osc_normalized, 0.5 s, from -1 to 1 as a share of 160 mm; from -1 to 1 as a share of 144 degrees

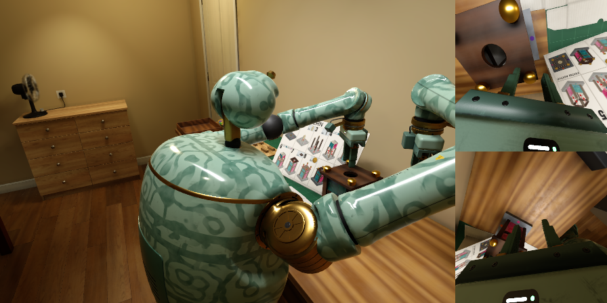R 513 -215 293, 0 0 -100, -78 -63 0, 44. L 589 39 222, 1 0 -100, 53 84 1, 44. Base. Camera -216 -538 660, 45 81 -39, 86 -51 -6

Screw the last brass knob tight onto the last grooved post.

[0.000, 0.000, 0.000, 0.000, 0.000, 0.000, 0.21, -0.031, 0.078, 0.243, 0.000, 0.000, 0.000, 0.20, 0.000, 0.000, 0.000]
